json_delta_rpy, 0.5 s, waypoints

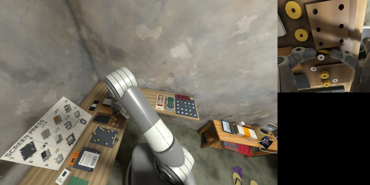R 503 319 15, -1 -2 -100, -46 -89 3, 32, tips 0 -30 158, 30 101 173, 0 25 160, -30 111 169. Base. Camera 19 153 831, 67 -3 -74, -5 -100 0

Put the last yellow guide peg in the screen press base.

{"arm": {"position": {"x": 0.1, "y": 0.3, "z": 9.0}, "rotation": {"roll": -0.5, "pitch": 0.0, "yaw": 0.1}, "grip": 0.11, "thumb": {"thumb_x": 0.0, "thumb_y": 3.9, "thumb_z": -2.0}, "index": {"index_x": 0.0, "index_y": -0.1, "index_z": 0.0}, "middle": {"middle_x": 0.0, "middle_y": -5.9, "middle_z": -2.8}, "ring": {"ring_x": 0.0, "ring_y": 0.9, "ring_z": -0.5}}, "base": {"forward": -0.1, "left": 0.0, "turn_left": 0.0}}
